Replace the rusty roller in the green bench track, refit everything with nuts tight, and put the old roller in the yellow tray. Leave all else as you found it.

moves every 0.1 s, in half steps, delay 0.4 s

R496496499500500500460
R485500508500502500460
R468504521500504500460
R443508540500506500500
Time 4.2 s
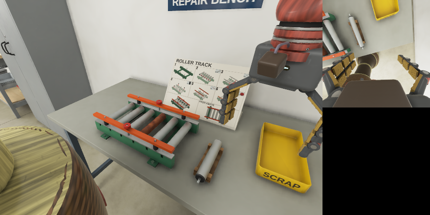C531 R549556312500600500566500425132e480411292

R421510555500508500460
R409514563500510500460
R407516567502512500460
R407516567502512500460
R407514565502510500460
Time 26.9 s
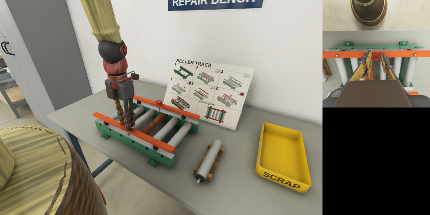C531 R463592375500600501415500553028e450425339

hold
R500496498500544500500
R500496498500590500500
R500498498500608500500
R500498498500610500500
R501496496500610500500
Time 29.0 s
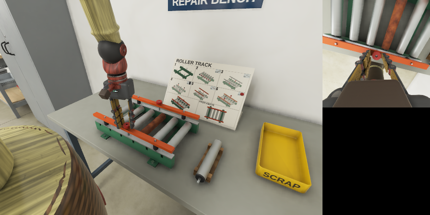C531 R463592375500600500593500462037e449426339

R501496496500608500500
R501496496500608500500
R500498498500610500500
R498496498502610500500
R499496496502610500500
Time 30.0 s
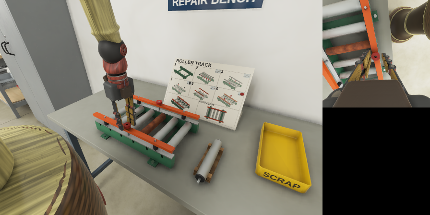C531 R463592375500600500424500435037e449426338

hold
R497496495500498500500
hold
R497496495500498500495
R497496495500492500500
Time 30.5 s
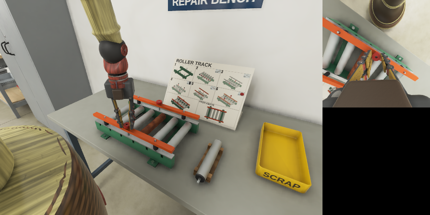C531 R464592375500600500400500499028e449426338

R497496495500454500500
R497496495500412500500
R497496495500392500500
R497496495500388500500
R497496495500388500500
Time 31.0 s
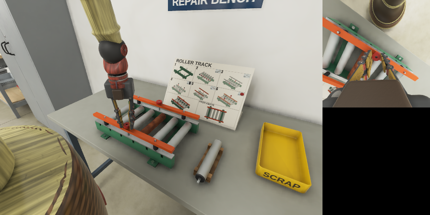C531 R464592375500600500400500497028e449426338

R497496495500388500500
R497496495498388502500
R497496495498388502500
R497496495500388500500
R499496494500388500500
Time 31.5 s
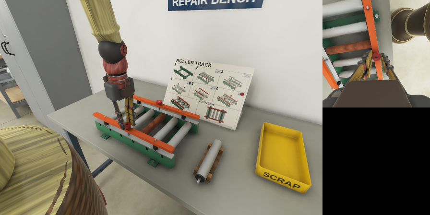C531 R464592375501600501441501419028e449426338

R499496494500388500500
R499496496498388500500
R499496496498388500500
R499496496498388500500
R499496496498388500500
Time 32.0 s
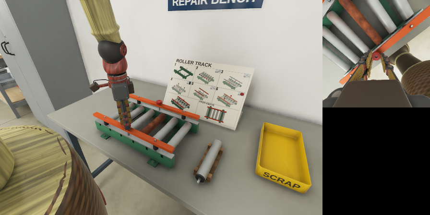C531 R463592375501600501538500408027e449426338

R497496495500388500500
R497496495500388500500
R497496495498388500500
R497496495498390500500
R497496495500390500500
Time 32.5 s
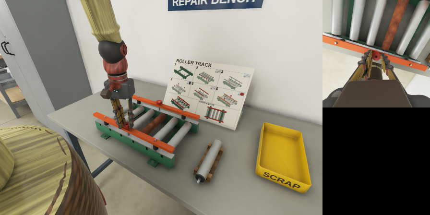C531 R463592375500600500599500485027e449426339

R497496495500390502500
R497496495500388500500
R497496495500388500500
R497496495498390500500
R495496495498390500500
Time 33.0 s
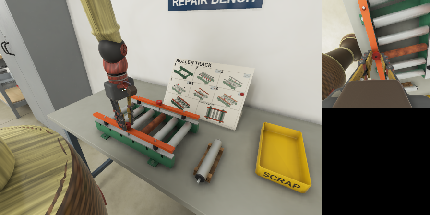C531 R464592375501600500565499576027e449425339

R495496493500388502500
R497496493500388502500
R497496493498398500510
R497496493498434500500
hold
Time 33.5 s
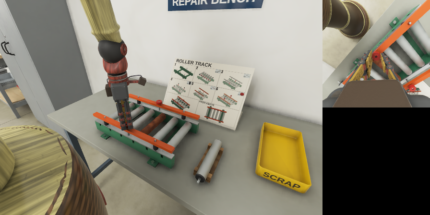C531 R464592375501600500469500595027e449425339

R497496493500496502500
hold
hold
hold
R500498498
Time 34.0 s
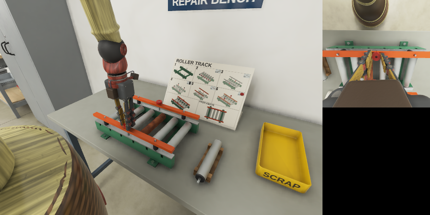C531 R463592375501600500415501552033e449425339

hold
hold
R499496496500544500500
R498496498500590500500
R500498498500608500500
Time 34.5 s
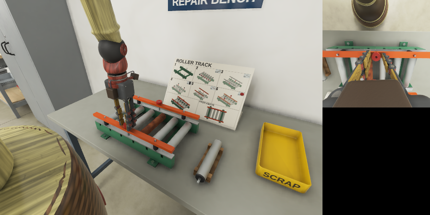C531 R463592375500600500415500552037e450425339

R500498498500608500500
R501496496500608500500
R501496496500610500500
R499496496500610500500
R498498498502608500500
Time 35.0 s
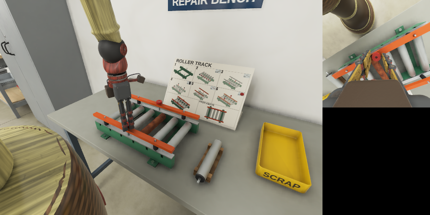C531 R463592375500600500462500592037e449425339

R500498498502608500500
R501496496500610500500
R500496498500610500500
R500496498500608500500
R500496498500608500500
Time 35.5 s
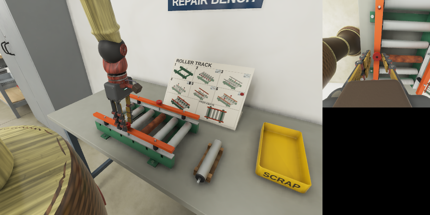C531 R463592375500600501566500575037e450426339

R500496498500608500500
R500498498500608500500
R499498496500608500500
R499496496500610500500
R501496496502610500500
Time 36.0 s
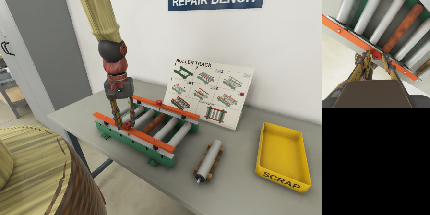C531 R463592375500600500600500493037e449425339

R500496498502608500500
R501496496500608500500
R500496498500608500500
R498498498500610500500
R498498498500610500500
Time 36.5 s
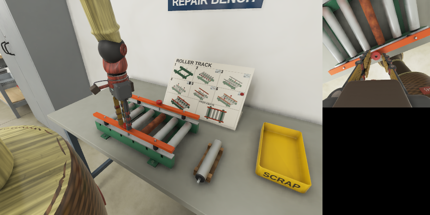C531 R463592375500600500547500412037e449425339

R499496496502608500500
R501496496502608500500
R501496496500608500487
R500498498500608500500
R498498498500602500500
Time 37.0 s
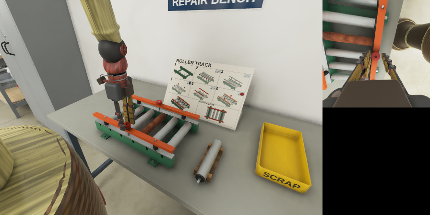C531 R463592375500600500450500414037e449426339

R498498498500564500500
R500496498500524500500
hold
hold
R499496496500454500500
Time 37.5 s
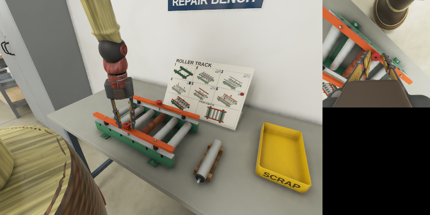C531 R463592375500600500400500491034e449426339

R499496496500408500495
R499494496500390500500
R497494495500390500500
R497494495500390500500
R497494495500390500500
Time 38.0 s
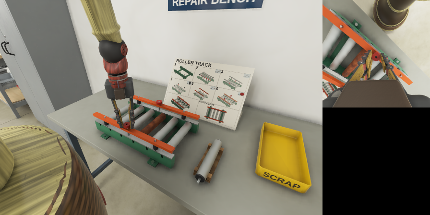C531 R463592375500600500404500474027e449426339

R497494495500388502500
R497494495500388502500
R497494495500390500500
R495494495500390500500
R495494495498388502500
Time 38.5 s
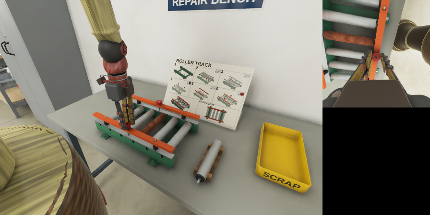C531 R464592375501600500471500404027e449426339

R495494495498388502500
R495494493498390502500
R495494493498390502500
R495492493498388500500
R495492493498388500500
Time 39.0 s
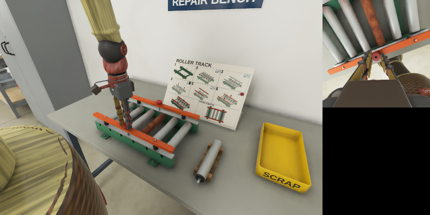C531 R464592375501600501566500425027e449425339

R495492493498390500500
R497492493498390502500
R497492493498390502500
R497492491498388500500
R497492491498388500500
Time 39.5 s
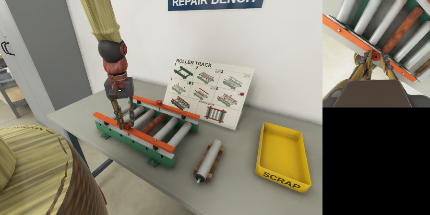C531 R464592376501600501599499516027e449425338

R497492493498390500500
R497492493498390500500
R499492494498388500500
R499494494498388500500
R499496496500390502500
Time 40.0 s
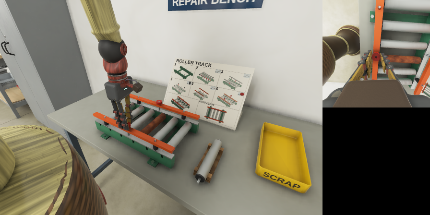C531 R463592375501600501538499592027e449425339

R499498496500390502500
R501498496500398500500
R499498496500436500500
R499496496500476500500
hold
